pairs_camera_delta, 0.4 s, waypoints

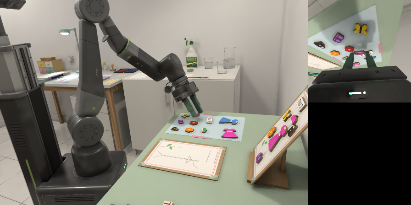R 173 40 908, 47 88 -7, 67 -31 68, 35. Base. Camera 391, -10 -94 -33

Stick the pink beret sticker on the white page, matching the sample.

position x=-23 y=+38 z=-138 rotation rx=-0.6 ry=-7.5 rz=-2.9 grip=-2 | base forward=+0 left=+0 turn_left=+0.0
